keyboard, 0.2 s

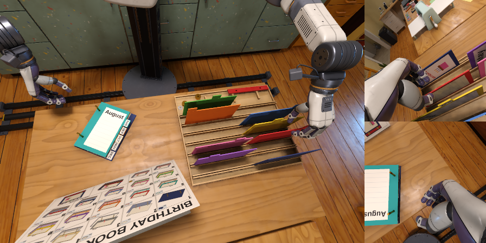R -388 554 330, 61 79 10, -59 53 -61, 31, tips 15 24 124, 21 70 125, 4 70 125, -13 71 121, -27 73 109. L 402 477 202, 0 100 0, -20 0 98, 26, tips 15 -26 124, 21 -67 126, 4 -68 125, -13 -68 122, -28 -70 109. Base. Camera 656, 7 92 40, 100 -8 0

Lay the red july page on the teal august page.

R> x1 L> a1 f15 s1 e1 x8 thumb 0 -4 0 index 0 5 0 middle 0 5 0 ring 0 5 0 little 0 4 0
